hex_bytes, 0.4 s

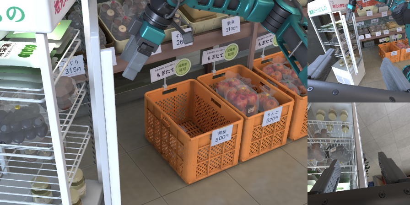R -62 522 945, -50 86 -6, 13 0 -99, 77. L 297 550 342, -40 7 91, 87 35 35, 94. Camera 1701, 0 56 83, 100 0 0

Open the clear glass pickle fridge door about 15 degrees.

92C80666580080080025F800800800800800800000
